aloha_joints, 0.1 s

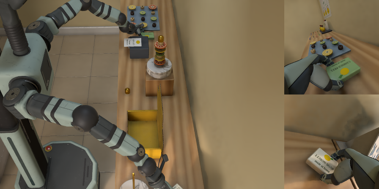R joints 109 28 1 63 15 -5 21, 635 -480 18, 16 14 -98, 60 -80 -1, 46, tips 13 11 105, 20 70 105, 5 70 105, -9 36 47. L joints 106 53 32 70 37 24 33, 579 580 20, 55 1 -83, 2 -100 0, 49, tips 12 -9 104, 19 -70 105, 5 -70 105, -8 -36 47. Torso joints 739. Base. Camera 486 -1021 1219, 4 68 -74, 100 -5 0
[1.845, 0.930, 0.562, 1.220, 0.647, 0.422, 0.578, 0.61, 0.012, -0.009, 0.104, 0.019, -0.070, 0.105, 0.005, -0.070, 0.105, -0.008, -0.036, 0.047, 1.908, 0.485, 0.022, 1.101, 0.255, -0.092, 0.366, 0.58, 0.013, 0.011, 0.105, 0.020, 0.070, 0.105, 0.005, 0.070, 0.105, -0.009, 0.036, 0.047, 0.739, 0.000, 0.000, 0.000]

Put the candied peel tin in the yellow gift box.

[1.958, 0.965, 0.550, 1.284, 0.712, 0.427, 0.554, 0.42, 0.015, -0.040, 0.097, 0.018, -0.054, 0.103, 0.005, -0.056, 0.102, -0.008, -0.036, 0.047, 2.016, 0.485, -0.002, 1.163, 0.279, -0.120, 0.348, 0.39, 0.015, 0.036, 0.099, 0.019, 0.057, 0.104, 0.005, 0.056, 0.102, -0.009, 0.036, 0.047, 0.739, 0.000, 0.000, 0.000]
